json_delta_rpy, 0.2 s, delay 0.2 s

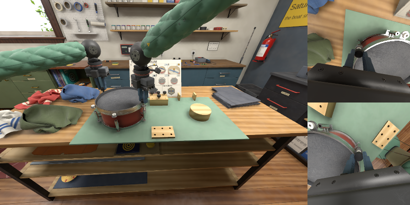R 597 64 156, 0 1 -100, -67 -74 -1, 24. L 732 330 160, 1 0 -100, 3 -100 0, 24. Base. Head 1 32. Camera 150 4 423, 84 1 -54, 2 -100 0

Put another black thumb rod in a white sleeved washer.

{"right": {"position": {"x": -0.4, "y": 0.7, "z": -0.1}, "rotation": {"roll": 0.1, "pitch": -0.4, "yaw": -5.8}, "grip": 0.35}, "left": {"position": {"x": -0.1, "y": 0.8, "z": -0.3}, "rotation": {"roll": -0.1, "pitch": 0.0, "yaw": -6.0}, "grip": 0.35}}
